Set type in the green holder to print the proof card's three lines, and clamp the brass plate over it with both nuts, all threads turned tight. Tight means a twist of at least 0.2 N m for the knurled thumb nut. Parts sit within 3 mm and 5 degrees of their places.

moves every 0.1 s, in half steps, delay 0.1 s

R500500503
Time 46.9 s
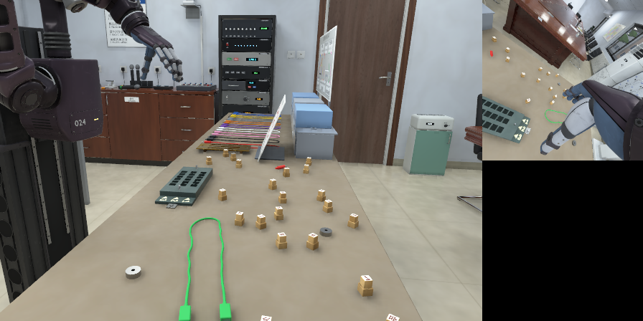C516 R450509463500600500595500468080t513490603i518589604m503590605r489590602l476588586e386456417

Rm500499500
Ri498500500m500484499r500491501l500498501
Ri496500500m500463488r500464495l502480506
Ri496500500m501452468r502446473l505455497
Ri497500500m502463463r502455456l506448474
Rm502482472l504465460
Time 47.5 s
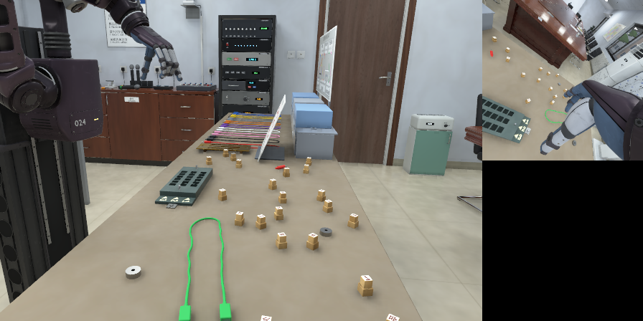C516 R450509463500600501595500468065t513490603i514589604m504546586r490544589l479556590e386456417

hold
Rm500498494l500499486
Rt500501500i500499500m500500495r500500495l500501495
R501496501499496501500t500511501i500489501
R501490499496488501500t500512501i500487501
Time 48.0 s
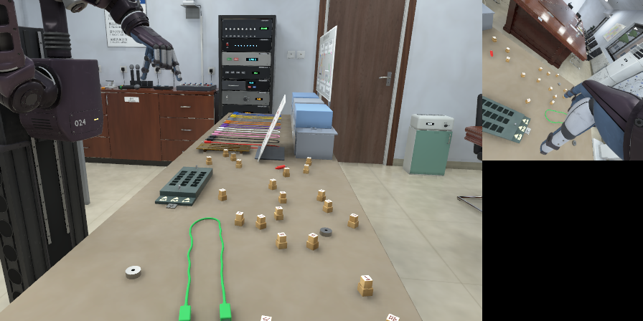C516 R450509463500600500595500468059t513490603i513588604m505536563r491533557l482532551e386456417

R505486493491472502500t500515501i500485501
R506486486487454501500t500513500i500487500
R509490478483442502500t500513500i500487500
R510496469480436499500t500513500i500488500
R511500468479434498500t500511500i500488500e492542453
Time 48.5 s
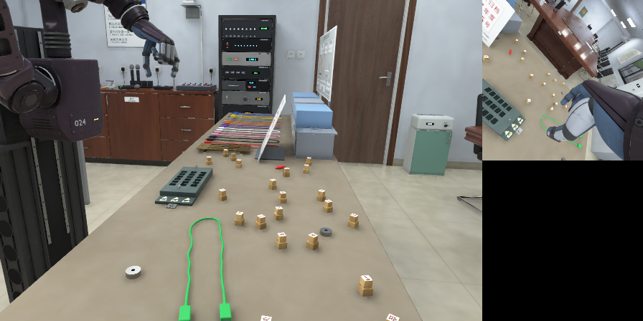C516 R452506459500600491600500499027t513511605i513566605m505536562r491533555l482533550e385460412

R511502468480434496500t500509500i500495500e490542454
R511504468482436495500t500504500i500495500
R510506466483438494500t500503500i499498500
R510510466483440491500t500503499i500494499
R508510468485442489500t501516496i502483495m500500498r500501498l501500498
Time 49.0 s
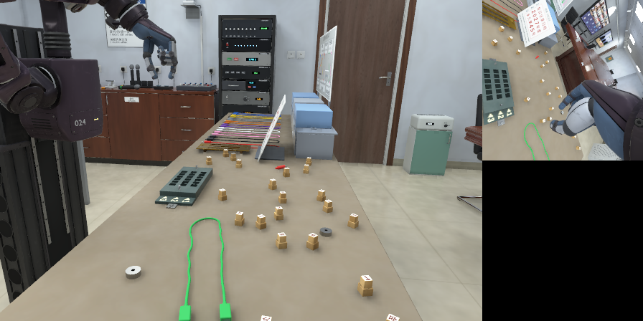C516 R454507450512597479587500549013t513521605i513557605m505536562r491533555l482533550e384471401

R507510469486442488500t500507498i501493498m500501500r500501500l501500500
R507512469488442487500t499498501i499504501m500500501e487548468
R507514472488446487500t499492502r500500501e487544471
R507516472491448487500i499508502e491544476
R505516479492452488500e494542479
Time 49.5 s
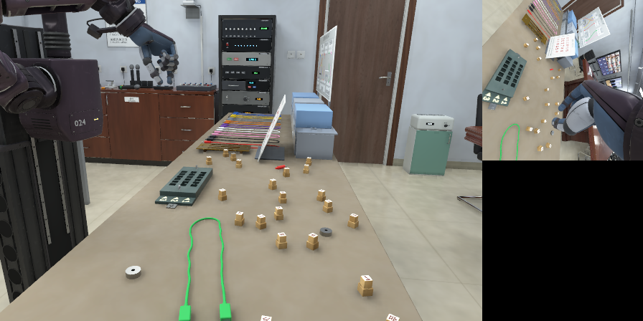C516 R457510443532592479556500583008t512524604i513554605m505537563r491534555l482533550e381482392

R503516483495460488500e494536484
R502516490496472493500
R502514496497482494500
R500510500497490497500
R500504503
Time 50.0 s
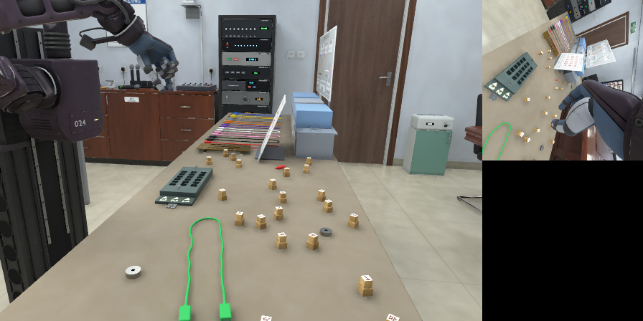C516 R458513439543589486532500595011t512522604i513556605m505536563r492534555l482533550e380490389

hold
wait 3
R498498504
R500498506
hold
hold
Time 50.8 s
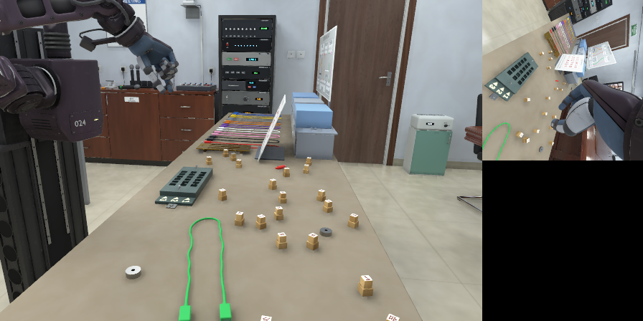C516 R458514440543589486531500595011t512522604i513556605m505536563r492534555l482533550e380490389

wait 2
R499490501e499490499
R500474503e499474499
R500456503e499458499
R498444504e500450500
R500436503e499446501
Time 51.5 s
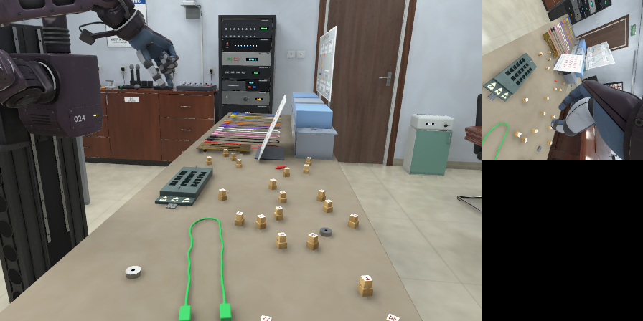C516 R458509440543589486531500595011t512522604i513556605m505536563r492534555l482533550e381486389

R500444503e499450501
R500452503e500456500
R499456501e499458499
R499456501e499456499
R500462503e497456497
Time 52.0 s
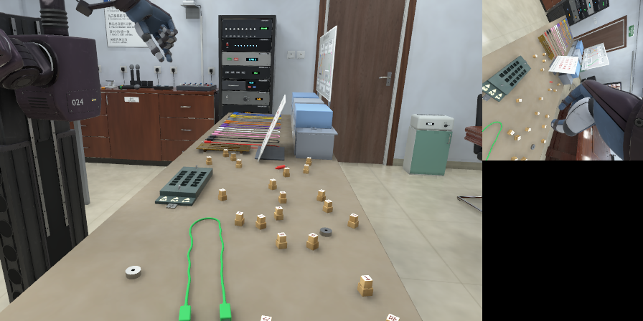C516 R458496440544589486531500595011t512522604i513556605m505536563r492534555l482533550e381474389

R500474503e497466497
hold
hold
R500500503
hold
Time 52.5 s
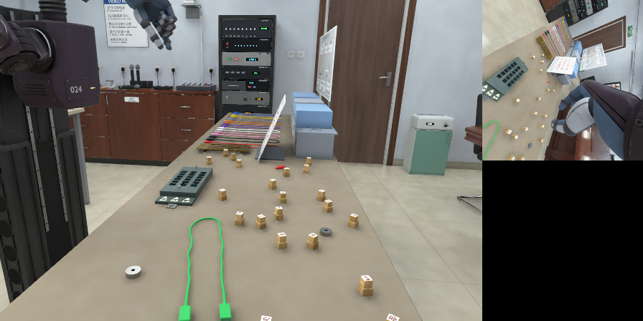C516 R458491440543589486531500595011t512522604i513556605m505536563r492534555l482533550e380467389

hold
B502498503
B508492510
B517483522
R504502496501500501500 B527475533
B535468544
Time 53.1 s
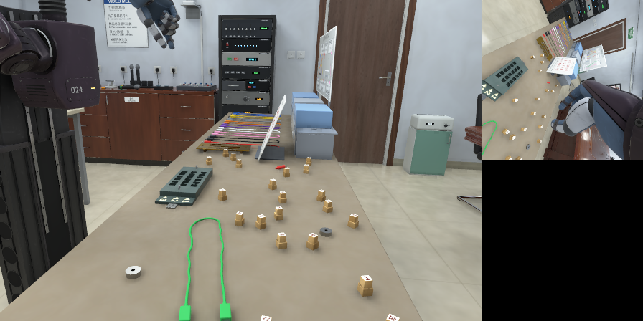C516 R461491440544589487528500596011t512522604i513556605m505536563r492534555l482533550e385468385

B543462552
B547457558
B551455561
B552454563
B550456561
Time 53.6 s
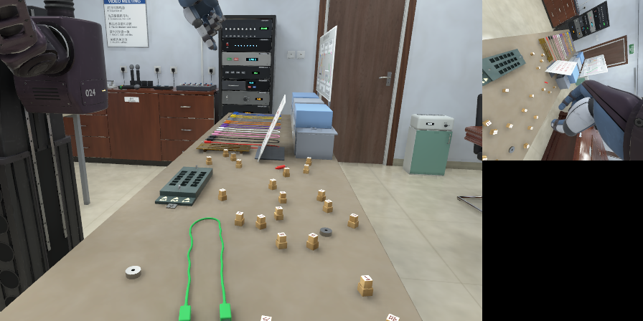C516 R487491433545589495510500599011t512522604i513556605m505536563r492534555l482533550e422468367

B547458559
B542462552
B536467544
B527475533
B517484522
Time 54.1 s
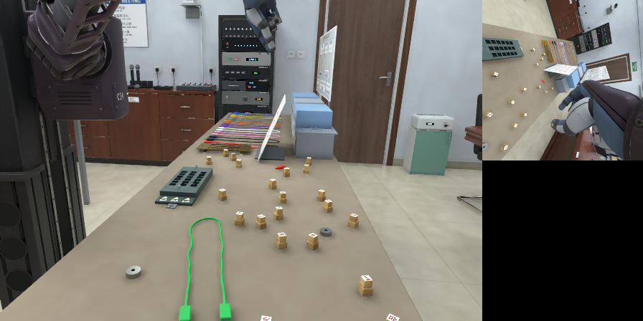C516 R515491433545589504491500600011t512522604i513556605m505536563r492534555l482533550e464467356

B508492510
hold
hold
hold
hold
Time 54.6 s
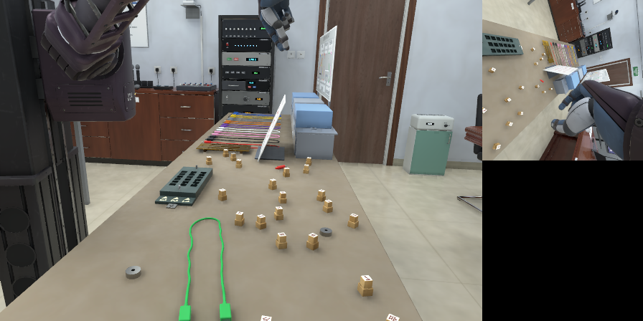C516 R520491435545589506487500599011t512522604i513556605m505536563r492534555l482533550e472467355

R508502488
R511506474
R522534447
R533568426
R540596414
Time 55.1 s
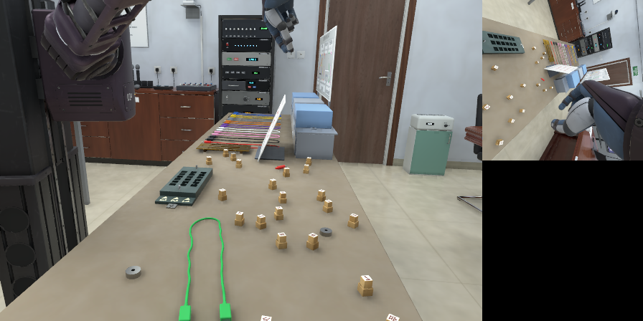C516 R522493429545589506487500599011t512522604i513556605m505536563r492534555l482533550e471470352

R542606410
R540608411e470550471
R539608412
R539610415
R539612415
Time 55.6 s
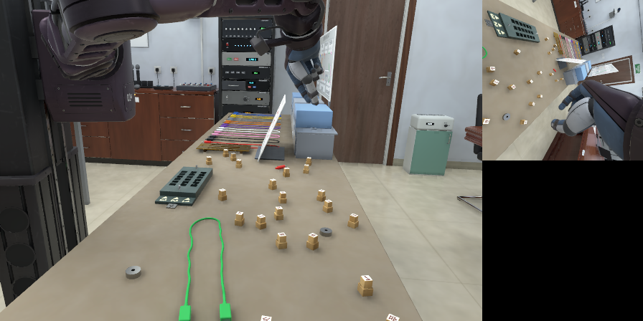C516 R532518408545589507487499599011t512522604i513556605m505536563r492534555l482533550e465484344

R540612414
R539612415
R537614417
R537614419e525534515
R537614422e536538524
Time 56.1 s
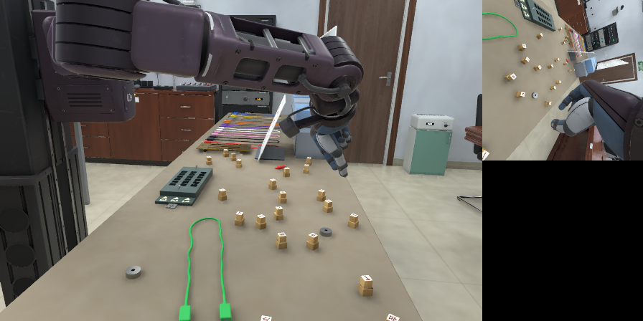C516 R541545387545589507487499599011t512522604i513556605m505536563r492534555l482533550e465494344

R534610428
R528600442
R520582457e530562532
R509558478
R502538493
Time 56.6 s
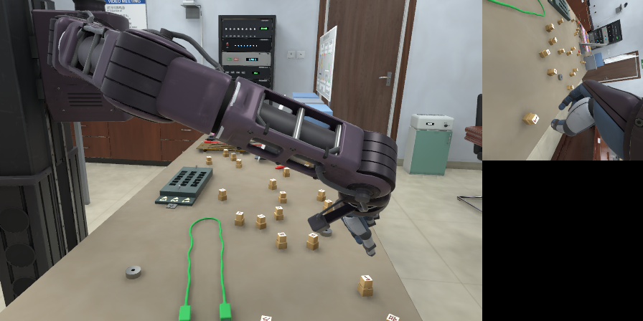C516 R549570371545589507487499599011t512522604i513556605m505536563r492534555l482533550e474505351

R499518501
hold
hold
R499498501
hold
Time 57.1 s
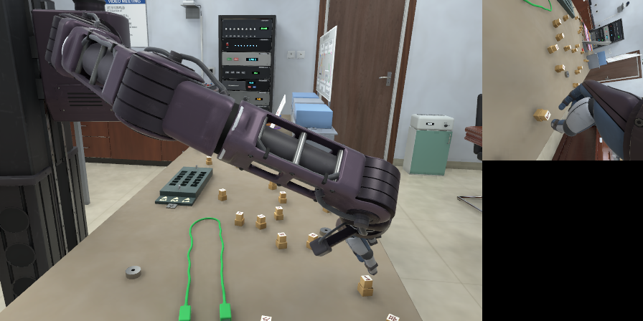C516 R549575370545589506487500599011t512522604i513556605m505536563r492534555l482533550e475510353

R499498501500498500500
hold
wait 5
R500514503
R503530503e508532517
R503538503
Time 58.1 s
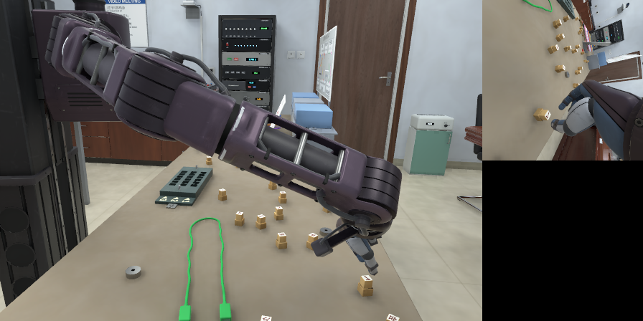C516 R549576370545589506486500599011t512522604i513556605m505536563r492534555l482533550e476510353

R503534503
R501524501
R499516501
hold
R497502503
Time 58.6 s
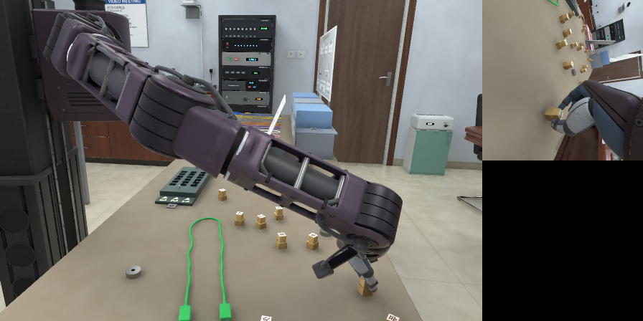C516 R550583370545589507486500599011t512522604i513556605m505536563r492534555l482533550e478516357

hold
hold
Rt500505500i500495500
hold
Rt500505500i500495500
Rt500504500i500495500
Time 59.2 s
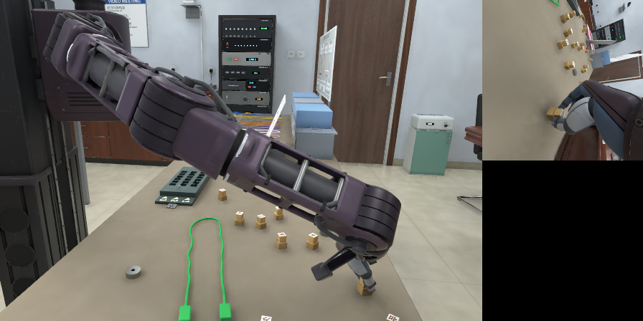C516 R550584370545589506486500599005t512526604i513552605m505536563r492534555l482533550e478517357

Rt501500500i500499500
R499498501t501505498i501495498m500500499r500500499l500500499
R499488501i501495498m500500497r500500497l500500498
R499470501t500507498i501494498
R493446510500496500500t500506499m500500497l500500498
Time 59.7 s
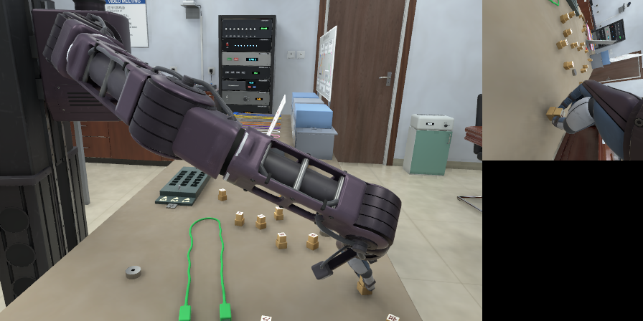C516 R550583370545589506486500599003t513527604i513550605m505537561r492534554l482533549e478516357

R482424525500488500500m500500497r500500498l500500498
R463426551500478500500
R440446580500468500500
R422470602501464501500
R415482611501464501500m500500499r500501499l500501499
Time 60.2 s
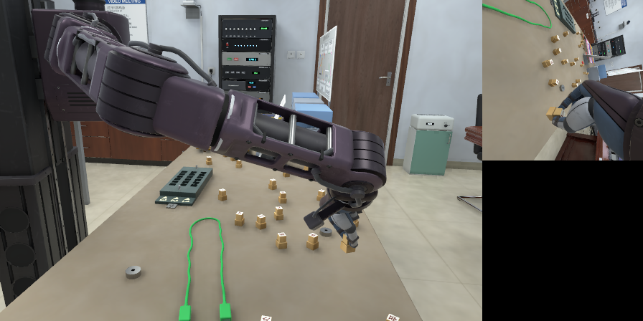C516 R542569381544589513471500596003t513528604i513550605m505537558r492534551l482533546e471508349

R415488614501468501500
R415490614501468501500
R415494614501468501500e499496499
R415496614503468500500e512498508
R416496616503468503500
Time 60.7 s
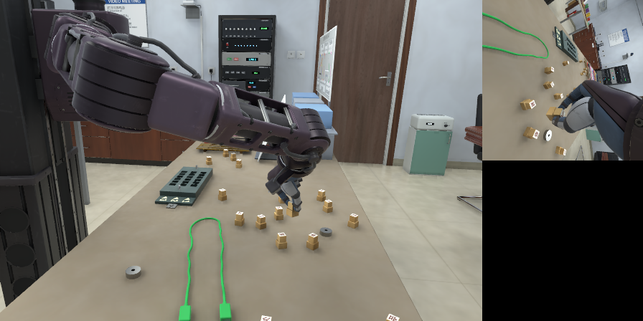C516 R523566407539589524447500585003t513528604i513550605m506537557r492534551l482534546e467506346

R416496616503470503500
R416496616501470501500
R416498616501470501500
R418498614501470501500e551516546
R418500614501470501500e560512559
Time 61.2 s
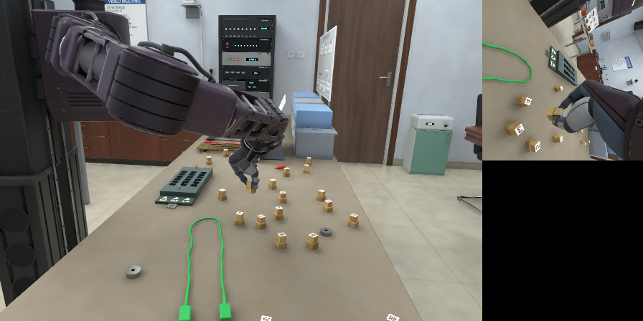C516 R503565435531589533428499569003t513528604i513550605m506537557r492535551l482534546e474508351

R418500614501470501500
R415500614501470501500
R416500613501470501500
R416502613501470501500
R418506614500468500500e558520618
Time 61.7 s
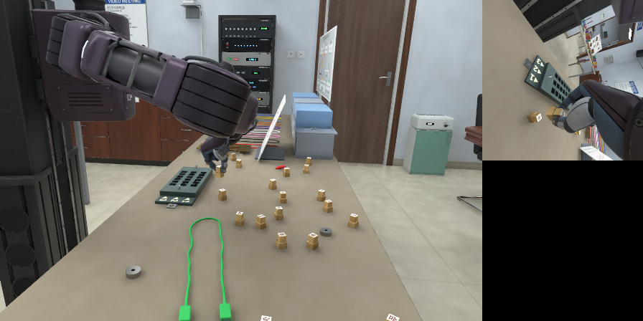C516 R484566462521589540413498549003t513528604i513550605m506537557r492535551l482534546e489512369

R418508614500468500500e549522632
R421510611501466499500e536522636
R419514607501466501500e520528637
R433524592501468501500e507530619
R452538563501474501500
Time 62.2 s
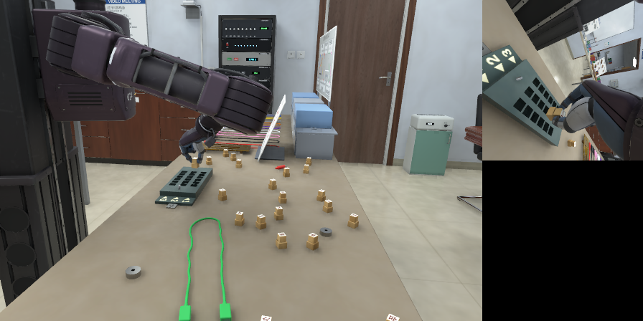C516 R464568488509589544403497524003t513528604i513550605m506537557r492535551l482534546e499518400

R475544534503482500500
R490538512
R497526503
hold
hold
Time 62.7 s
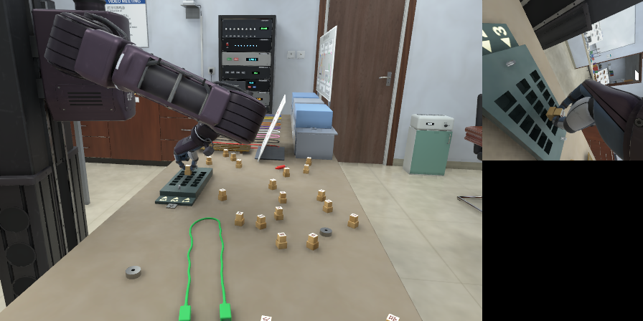C516 R460577495504589546401497514003t513528604i513550605m506537557r492535551l482534546e498525412

hold
R500500500
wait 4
R501500499497502497500
R506500497497504494500
hold
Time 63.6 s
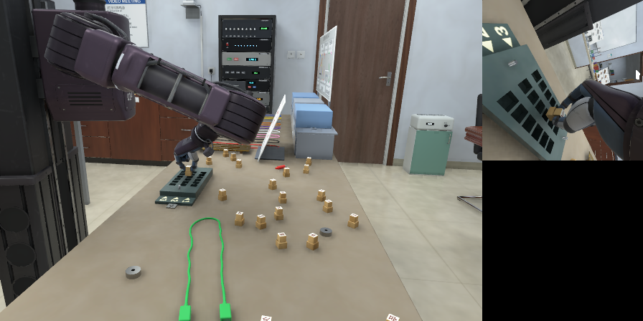C516 R460577494505589545401498515003t513528604i513550605m506537557r492535551l482534546e498525411

hold
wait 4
R499502501
hold
hold
hold
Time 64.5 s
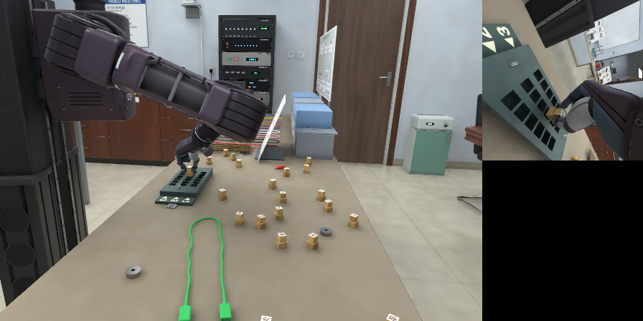C516 R461577494507589545401500516003t513528604i513550605m506537557r492535551l482534546e498524411

hold
R499502501
R499506501
R499510501
R499512501
R499514501
R499514501
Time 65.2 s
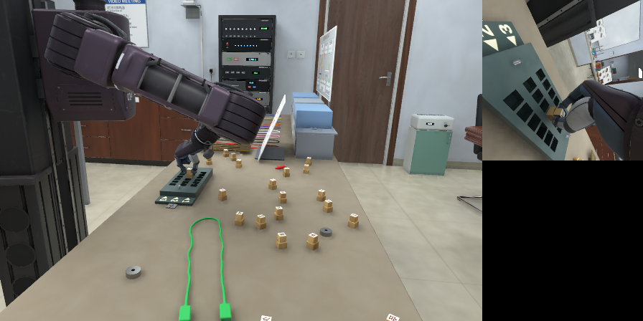C516 R461579494507589545401500516003t513528604i513550605m506537557r492535551l482534546e497525411

R499512501
R499508501
R500506500
hold
R500502500
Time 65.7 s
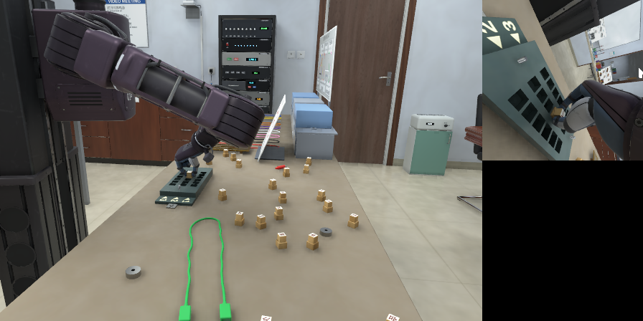C516 R461581494507589545401499516003t512528604i513550605m506537557r492535551l482534546e497527411

hold
hold
Rt501503499i500497499
Rt500499500i500499500
Rt500498500i500502500
Rt500496500i500505500
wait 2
Rt500498500
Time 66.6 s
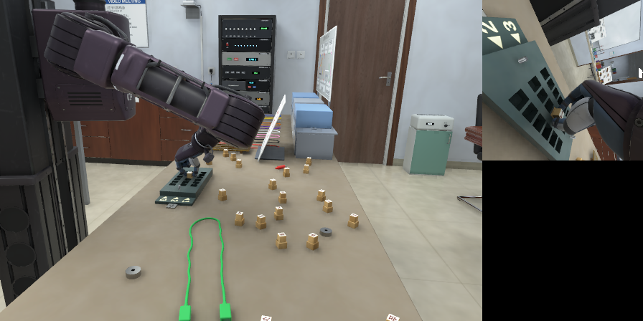C516 R461581494507589545401499516007t512525604i513553605m506537557r492535551l482534546e497527411

Ri499503500
R499492501t501498500
R499474501t500499500i499503501
R501458501497508500500t501500500m500500501r500500501l500500501
R507454502494524500500i500499500m500500502r500500502l500499502e516462494
R518460499491540502500i500499500m500501503r500500503e515462486
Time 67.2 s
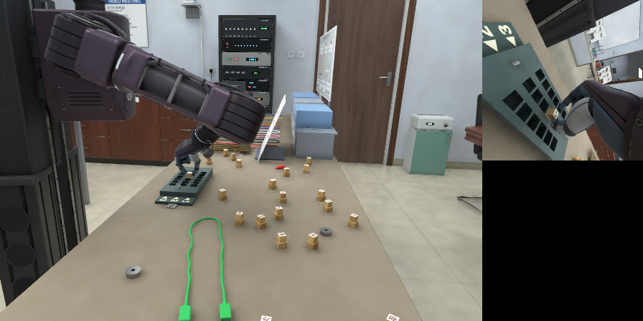C516 R461577494507589544401500517012t512522604i512557606m506537557r492534551l482534546e498524411

R528468498491550502500m500501503l501499502
R541476497491556505500m500500502l501499502
R550482498490562507500m500500502r500500502
R557486497488566508500
R562488497488570508500m500500502l500500501
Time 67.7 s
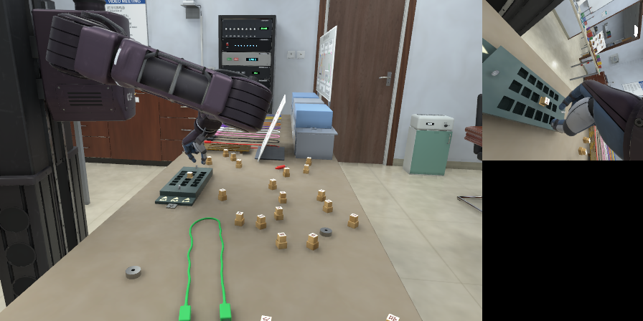C516 R469570493520593532416499554011t513523604i512556606m506537560r492534554l482533549e500518406

R570490496490574510500
R574492494491576511500
R577492495494578511500
R577494495495576513500
R578496496497576514500r500499500
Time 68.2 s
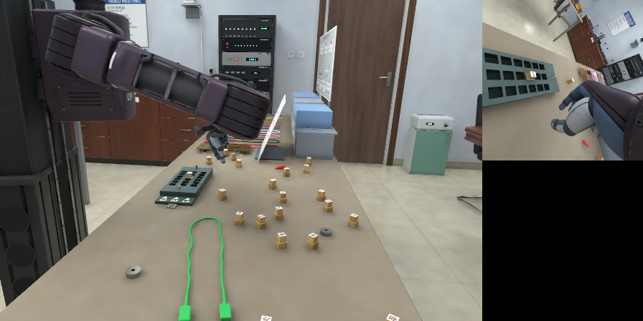C516 R486568491524596510461500592011t513523604i512556606m506537562r492534555l482533550e498521401

R578498496498576515500
R577500495499576514500
R575500493501576513500
R575502493502576511500
R574506494505576512500
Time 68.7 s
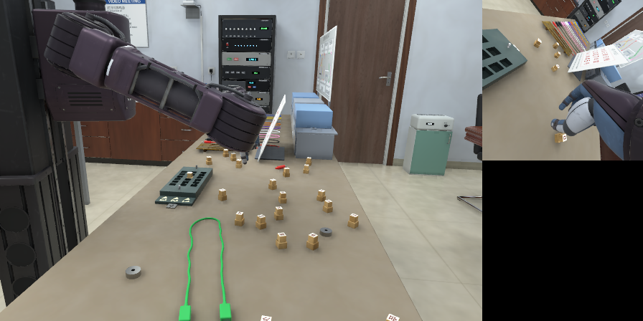C516 R505567489514599497523500597011t513523604i512556606m506537562r492533555l482533550e496526400

R570510493507574510500
R564514493508574512500e498508518
R553518495508568509500e508488517
R538522497508558506500e511482517
R521524499506540503500e504496513
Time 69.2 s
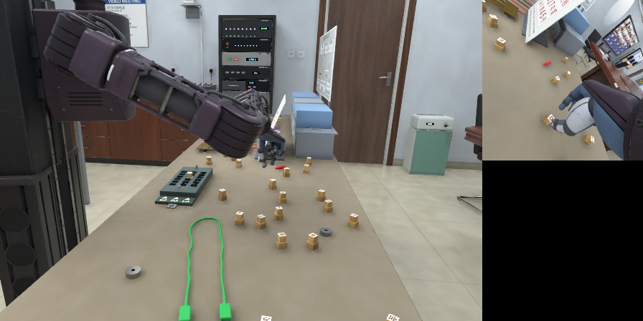C516 R521570486501600498574501567011t513523604i512556606m506537562r492533555l482533550e496528404

R508524500504522502500e497508508
R500518500
R497510500500502500500
hold
hold
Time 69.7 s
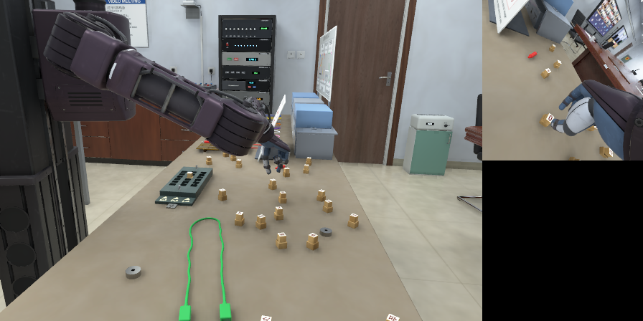C516 R524575486499600501586500551011t513523604i512556606m506537562r492533555l482533550e496529406

R499516501
R499532501499500499500
R499540501
R497534503
R497524503
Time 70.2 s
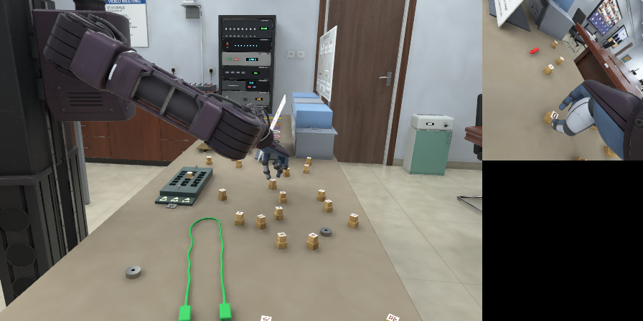C516 R524579486500600500586500551011t513523604i512556606m506537562r492533555l482533550e495531406

R499516501500502500500
R499508501
hold
hold
Rt500504500i501494500
hold
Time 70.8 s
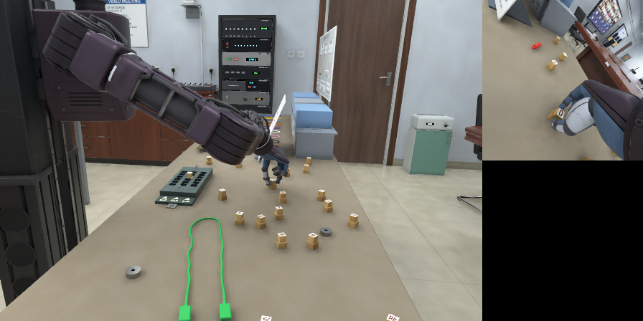C516 R524583486500600500586500550011t513523604i512556606m506537562r492533555l482533550e493533407

Rt500504500i501494500
Rt500504500i501494500
Rt500501500i500496500
Rt500504499i500494498m500500499
R499498501i501494497m500500497r500500498l500500498
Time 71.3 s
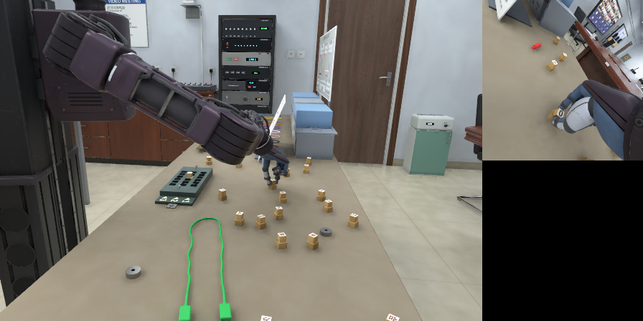C516 R524583486500600500586500551004t513526605i513550606m506537562r492533555l482533550e493533407

R499482501t500508498i501493498
R497462500500498500500t501508498m500500497r500500497
R493436501500486500500m500500497l501501498
R484426501500472500500r500500498e522454477
R467436500500450500500e520452465
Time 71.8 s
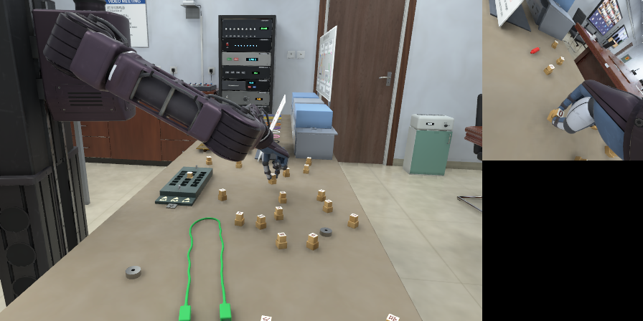C516 R523577486500600500585500553003t512527604i513549606m506537558r492533552l482533548e495530406

R449456498500434500500e513460458
R434476496500426500500r500501499l500500499e506470459
R429484497500424500500e506470465
R424488497500422500500
R422490498501422501500
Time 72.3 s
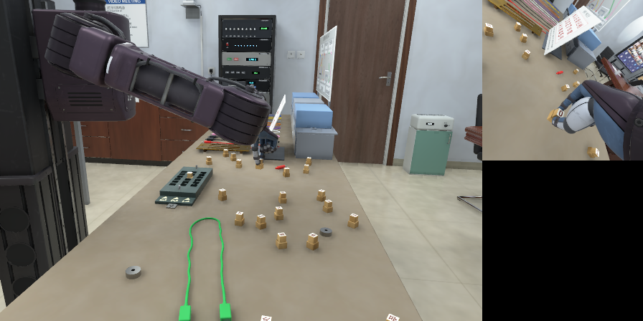C516 R512567486501600500549500587003t513527604i513549606m506537557r492534551l482534546e498521398

R419492498501422501500
R419496498501424501500
R419498498501426501500
R421498500501426501500
R419500498500424500500
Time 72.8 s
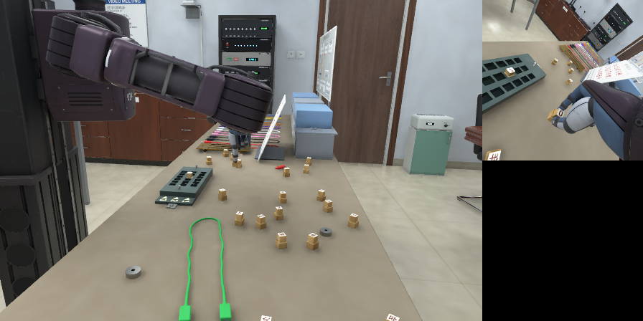C516 R494565485500600501489499599003t513527604i513549606m506537557r492534551l482534546e499516395

R419500498499422501500
R419504498499422501500
R421506500500422503500
R422508498500422503500
R425510498500424503500
